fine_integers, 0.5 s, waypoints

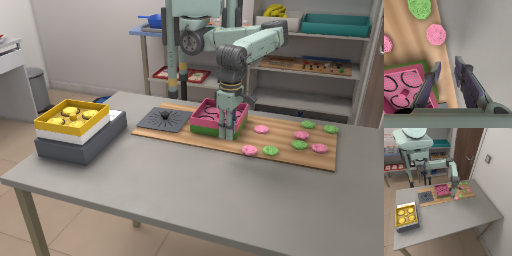R 718 184 84, 0 0 -100, 92 -38 0, 30. Base. Camera 1719 247 656, -86 -16 -49, -17 99 -2
71808,18379,8385,26128,17417,-21,3043,0,0,0

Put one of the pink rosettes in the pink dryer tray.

71288,25199,5135,25196,18748,52,6043,-14,25,0
